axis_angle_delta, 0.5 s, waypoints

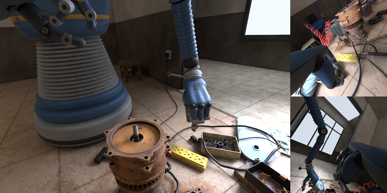R 490 9 553, 19 71 -68, 35 60 72, 35, tips 26 44 198, 41 106 200, 11 106 199, -18 65 106. L 529 427 107, 1 1 -100, -90 44 0, 27, tips 27 -38 198, 27 -112 200, 11 -70 120, -18 -65 107. Camera 974 -58 546, -81 42 -41, 48 87 -6

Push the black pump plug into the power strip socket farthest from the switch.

right position: 0.0 -0.1 -2.1; rotation: 0.98 -0.19 -0.12 0.2; gripper: 3.6; thumb: 0.0 0.0 0.0; index: 0.0 0.0 0.0; middle: 0.0 0.0 0.0; ring: 0.0 0.0 0.1
left position: 0.0 0.0 -2.1; rotation: 0.02 -1.00 0.01 0.1; gripper: 2.7; thumb: 0.0 0.0 0.0; index: 0.0 0.0 0.0; middle: 0.0 0.0 0.0; ring: 0.0 0.0 0.0
